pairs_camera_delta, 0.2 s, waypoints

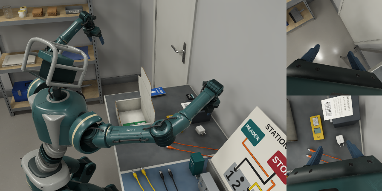R 279 91 1272, -11 59 80, 96 -16 24, 76. L -319 -373 1791, 19 55 81, 87 29 -40, 91. Base. Camera 1796, 0 -82 -57

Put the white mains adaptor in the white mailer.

R: position x=+25 y=+33 z=+17 rotation rx=+0.0 ry=-2.2 rz=-2.1 | L: position x=+0 y=+0 z=+0 | base forward=+0 left=+0 turn_left=+0.0
